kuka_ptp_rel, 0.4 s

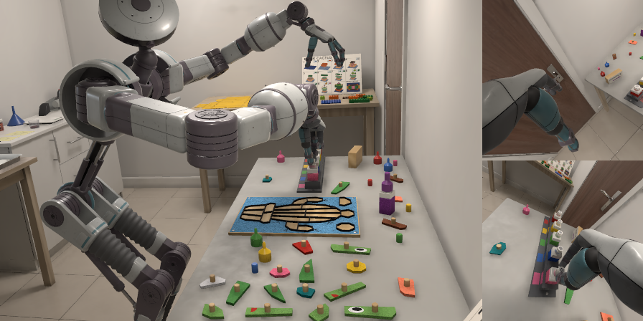R joints 115 37 -85 110 82 -55 3, 673 58 106, 0 0 -100, 33 94 0, 4, tips 21 40 153, 24 74 155, 9 55 79. L joints 118 81 -58 85 95 -81 -12, 698 636 355, 0 0 -100, -96 30 0, 119, tips 22 14 152, 30 -130 154, 6 -130 154. Torso joints 347. Base. Camera 766 -1417 557, -21 93 -29, 98 20 -8

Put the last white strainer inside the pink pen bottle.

R: PTP_REL {A1 -0.23, A2 0.00, A3 -0.07, A4 0.04, A5 -0.28, A6 0.13, A7 0.05}
R: GRIP(0.0)
R: SET_thumb({thumb_x 1.1, thumb_y 0.6, thumb_z -0.1})
R: SET_middle({middle_x 0.0, middle_y 1.0, middle_z -0.9})
